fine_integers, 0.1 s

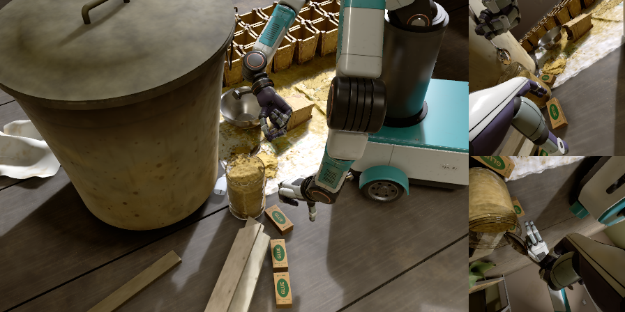R 335 256 283, -2 100 -1, -78 -3 -62, 0, tips 15 41 121, 23 53 121, 6 55 122, -8 29 64, -17 31 56. L 240 346 118, 0 0 -100, -76 64 0, 93, tips 15 10 122, 24 -103 119, 7 -105 122, -9 -31 78, -18 -32 70. Camera 185 1193 1204, 18 -67 -72, -98 -21 -4
33473,25560,28345,-14779,6937,7191,0,1530,4079,12073,2311,5315,12070,595,5490,12223,-790,2898,6403,-1721,3092,5637,23992,34584,11778,-13225,28468,-38,9310,1510,988,12207,2391,-10308,11892,664,-10542,12242,-863,-3144,7814,-1811,-3204,6990

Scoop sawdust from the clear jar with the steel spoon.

32565,22599,27600,-15952,5764,6583,0,1608,5050,11664,2196,4735,11842,613,5104,12050,-817,2918,6312,-1701,3102,5741,24001,34589,11825,-13230,28465,-33,9310,1493,967,12202,2406,-10371,11921,658,-10498,12263,-887,-3138,7721,-1784,-3231,7004
